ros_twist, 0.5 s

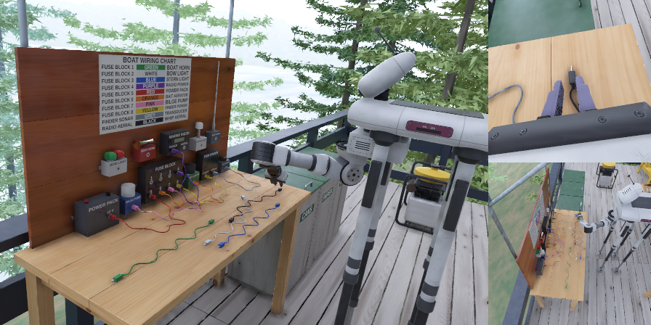R 634 -265 49, 6 -70 -71, -100 -9 0, 22. Base. Camera -52 1485 732, 44 -85 -30, -87 -49 11

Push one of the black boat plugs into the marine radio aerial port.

twist: {linear: {x: -0.002, y: -0.041, z: -0.063}, angular: {x: -0.01, y: 0.01, z: -0.18}}
gripper: {position: 0.022}
cmd_vel: {linear: {x: 0.000, y: 0.000}, angular: {z: 0.000}}
